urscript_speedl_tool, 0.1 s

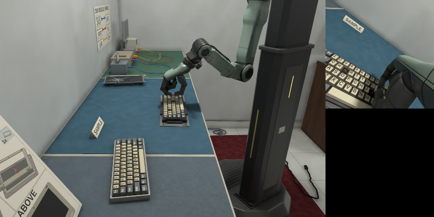R 49 452 1165, -1 100 0, -99 -1 10, 2, tips 23 40 129, 25 69 131, 8 54 76, -14 52 67. Base. Camera 505, 0 41 91, 100 0 0

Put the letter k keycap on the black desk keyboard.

speedl(in_tool([0.008, -0.012, 0.001, 0.00, 0.00, 0.00]), a=5)
rq_move(254)
set_thumb([0.000, 0.000, 0.000])
set_index([0.000, 0.000, 0.000])
set_middle([0.000, 0.000, 0.000])
set_ring([0.000, 0.000, 0.000])
set_base([0.000, 0.000, 0.00])
